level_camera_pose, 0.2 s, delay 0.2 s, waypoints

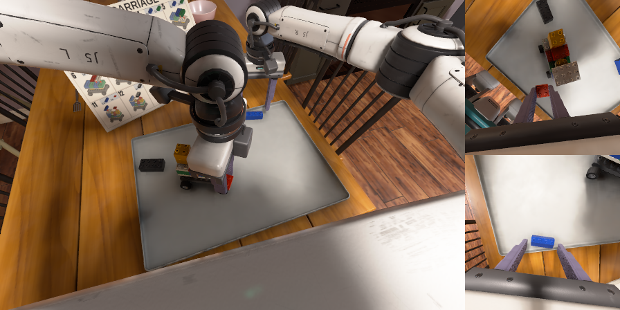R 66 478 496, 0 100 0, -100 0 -6, 76. L -17 387 194, 0 100 1, 29 -1 96, 30. Base. Head -14 57. Camera 1289, 0 84 55, 100 0 0
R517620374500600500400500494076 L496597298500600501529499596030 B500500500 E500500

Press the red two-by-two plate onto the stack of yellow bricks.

R516620374500600501400500496076 L488593305500600500531500595000
